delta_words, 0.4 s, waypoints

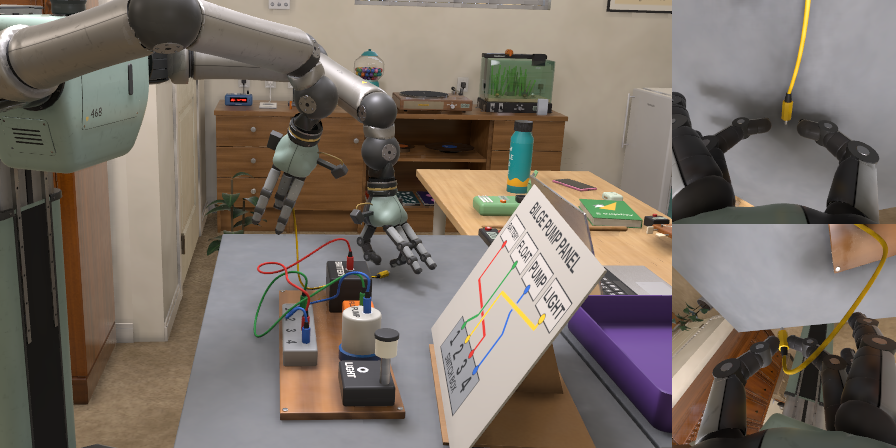R -90 373 1456, -26 88 39, -28 32 -91, 6, tips 0 -13 144, 23 78 145, 0 10 146, -23 78 145. L 116 525 1531, 8 99 -9, -70 12 70, 27, tips 0 23 129, 23 -102 129, 0 -21 130, -23 -101 130. Base. Camera 551, 1 28 96, 100 -3 0

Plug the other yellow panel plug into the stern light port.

R right 0 close 6t500529482i500500500m500458468r500500499 L down 26 near 1 tipaway 0 open 1t500500499i500501501m500500500r500499499 B500500500
